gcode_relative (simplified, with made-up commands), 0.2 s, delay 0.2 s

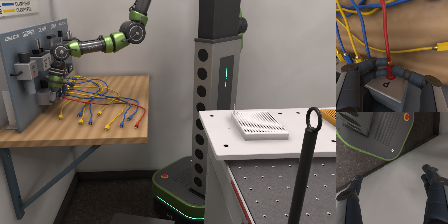R 4 -218 624, 37 16 -91, 78 48 40, 126, tips 0 -75 146, 12 74 147, -12 74 147. L 261 709 909, 43 -16 -89, -55 74 -40, 4, tips 0 8 126, 12 -14 132, -12 -14 132. Base. Camera -997 1222 1346, 66 -65 -37, -70 -71 -1

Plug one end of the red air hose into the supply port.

T2 G91 G1 X1.3 Y0.7 Z-0.3 A0.0 B0.0 C0.0 S0.0
